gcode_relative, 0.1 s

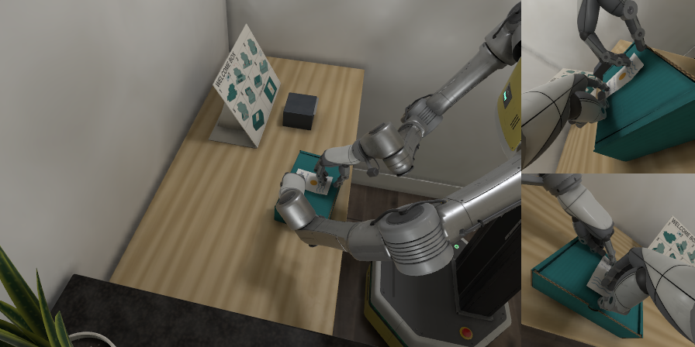R 535 95 879, 4 0 -100, 99 -12 4, 21, tips 15 29 135, 24 66 135, 6 66 135, -12 67 131. L 647 154 846, 25 -27 -93, 1 96 -28, 0, tips 27 -86 102, 34 -122 130, 5 -44 70, -11 -41 64. Base. Camera 566 902 1806, 15 -64 -75, -97 -22 0

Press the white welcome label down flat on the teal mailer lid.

T1 G91 G1 X-5.5 Y1.2 Z3.9 A0.0 B0.0 C0.0 S17.2
T1 M100 (thumb) 0.6 1.1 -0.6
T2 G91 G1 X0.5 Y0.0 Z0.1 A0.2 B-0.2 C0.0 S0.0
T2 M100 (index) -1.0 0.8 0.1
